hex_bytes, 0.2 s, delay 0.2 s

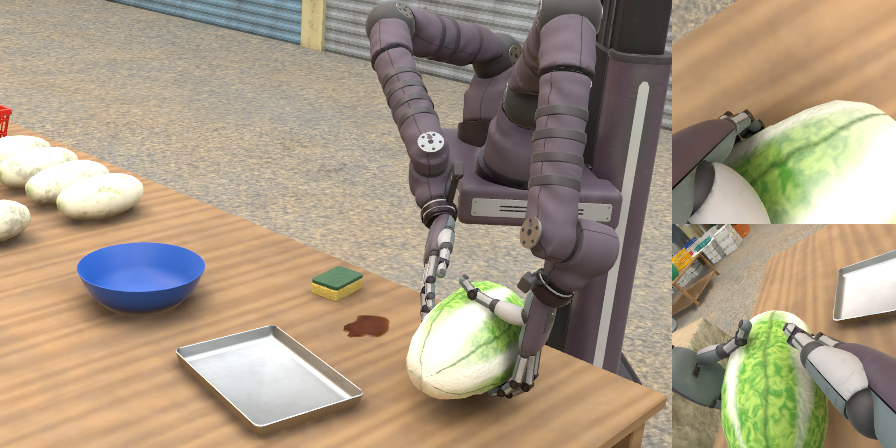R 289 647 1503, 73 44 -53, -68 35 -64, 32, tips 61 118 83, 26 160 109, 3 172 115, -18 161 111, -40 133 100. L 253 688 1384, -73 42 54, -33 -91 26, 114, tips 15 48 120, 21 -135 122, 4 -137 122, -13 -136 118, -31 -134 100. Camera 803, 2 35 94, 100 -5 0

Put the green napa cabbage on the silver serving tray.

8648247797E96577BBD8C80080080080080080080080080080080080080080080083B87181766F88F7D700080080080080080080080480F7FF80480B80C800800800
